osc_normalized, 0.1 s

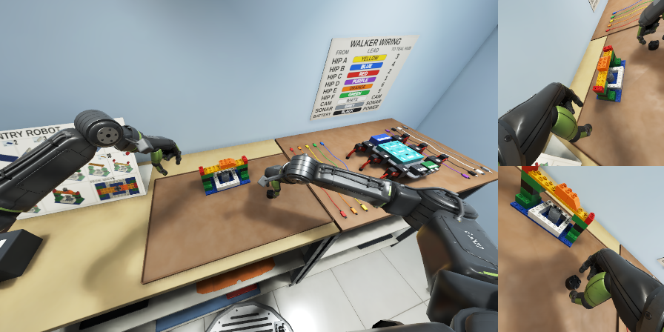R 496 -142 45, -1 1 -100, 97 25 0, 27, tips 15 18 124, 15 75 125, 7 43 74, -10 40 66, -21 39 59. L 537 201 165, 0 -1 -100, -83 56 -1, 25, tips 15 -19 124, 15 -75 126, 6 -44 74, -10 -40 66, -21 -39 60. Base. Camera 105 -9 546, 72 -9 -68, -12 -99 0

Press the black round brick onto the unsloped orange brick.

[0.001, 0.003, -0.039, 0.000, 0.000, 0.000, 0.54, -0.004, 0.028, 0.000, 0.000, -0.032, 0.000, 0.000, 0.000, 0.000, 0.000, 0.000, 0.000, 0.000, 0.000, 0.000, 0.000, 0.000, 0.000, 0.000, 0.000, 0.000, 0.47, 0.000, 0.000, 0.000, 0.000, 0.000, 0.000, 0.000, 0.000, 0.000, 0.000, 0.000, 0.000, 0.000, 0.000, 0.000, 0.000, 0.000, 0.000]
